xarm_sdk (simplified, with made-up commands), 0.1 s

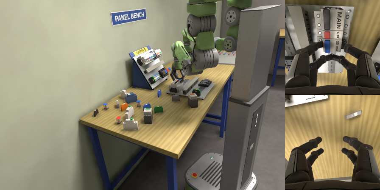R 542 -318 130, 0 1 -100, 99 12 0, 54, tips 18 -35 146, 18 35 147, -18 34 146, -18 -34 146. L 406 -22 81, 0 0 -100, 97 25 0, 37, tips 19 26 146, 18 -28 146, -18 -4 139, -18 5 139. Base. Camera -458 1044 614, 71 -57 -42, -66 -74 -10
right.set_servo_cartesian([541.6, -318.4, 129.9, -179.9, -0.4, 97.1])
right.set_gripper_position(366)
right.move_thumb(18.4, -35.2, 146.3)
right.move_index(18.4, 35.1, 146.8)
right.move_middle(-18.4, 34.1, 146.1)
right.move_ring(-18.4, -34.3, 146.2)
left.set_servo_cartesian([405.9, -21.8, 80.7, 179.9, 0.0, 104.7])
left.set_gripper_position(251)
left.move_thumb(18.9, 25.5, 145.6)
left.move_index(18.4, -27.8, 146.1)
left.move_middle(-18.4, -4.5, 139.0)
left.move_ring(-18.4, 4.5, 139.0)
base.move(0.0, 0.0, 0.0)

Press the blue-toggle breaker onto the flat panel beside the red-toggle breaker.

right.set_servo_cartesian([541.9, -318.5, 129.7, -179.9, -0.4, 97.1])
right.set_gripper_position(367)
right.move_thumb(18.4, -35.8, 146.8)
right.move_index(18.4, 35.0, 146.9)
right.move_middle(-18.4, 34.0, 146.2)
right.move_ring(-18.4, -33.9, 146.3)
left.set_servo_cartesian([404.2, -21.3, 63.5, 180.0, -0.2, 104.7])
left.set_gripper_position(152)
left.move_thumb(18.7, -19.2, 119.7)
left.move_index(18.4, 32.5, 101.5)
left.move_middle(-18.4, 30.4, 111.0)
left.move_ring(-18.4, -29.5, 112.0)
